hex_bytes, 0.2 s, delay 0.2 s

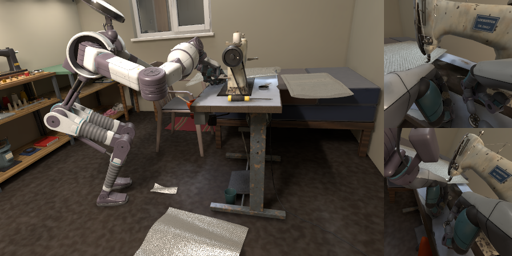R 96 341 1504, 0 100 1, 91 0 41, 5, tips 24 39 133, 27 73 136, 8 56 79. L 148 371 1565, 24 75 -62, -93 0 -36, 8, tips 25 -37 134, 27 -76 135, 9 -56 78. Base. Camera 1132, -3 39 92, 100 8 0

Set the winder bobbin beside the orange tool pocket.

7BD7CB77E800800800FFF800800800800800800800800800800800800800800800FFF800800800800800800800800800800800800
